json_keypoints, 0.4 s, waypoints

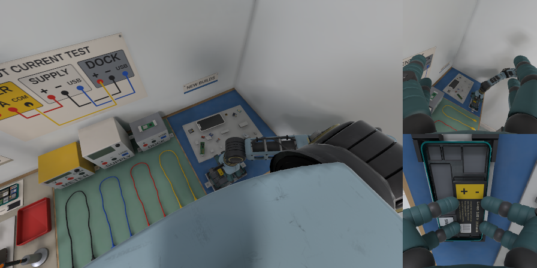R 241 -228 34, 1 0 -100, 100 1 1, 24, tips 19 -20 109, 19 20 109, -19 20 109, -19 -20 109. L 427 312 651, 25 -96 -7, -88 -26 40, 112, tips 19 66 131, 19 -66 131, -19 -66 131, -19 66 131. Base. Head -28 60. Camera 111 -31 720, 44 -24 -87, -48 -88 0
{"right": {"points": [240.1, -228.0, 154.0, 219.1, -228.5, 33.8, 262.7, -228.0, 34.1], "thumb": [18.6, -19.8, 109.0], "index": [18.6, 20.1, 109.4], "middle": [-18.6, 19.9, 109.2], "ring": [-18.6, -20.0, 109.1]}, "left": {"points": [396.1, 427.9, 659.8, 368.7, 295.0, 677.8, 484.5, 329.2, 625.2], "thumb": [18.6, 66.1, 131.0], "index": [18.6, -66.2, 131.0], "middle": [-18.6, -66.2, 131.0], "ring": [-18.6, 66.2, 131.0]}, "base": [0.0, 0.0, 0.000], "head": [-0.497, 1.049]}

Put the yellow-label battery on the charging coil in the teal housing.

{"right": {"points": [238.8, -227.4, 146.2, 225.9, -228.4, 26.0, 254.8, -228.0, 26.4], "thumb": [18.6, -14.1, 105.4], "index": [18.6, 10.8, 104.1], "middle": [-18.6, 10.0, 103.6], "ring": [-18.6, -11.4, 104.0]}, "left": {"points": [396.0, 428.0, 659.9, 368.5, 295.1, 677.7, 484.3, 329.3, 625.3]}, "base": [0.1, 0.0, 0.000]}
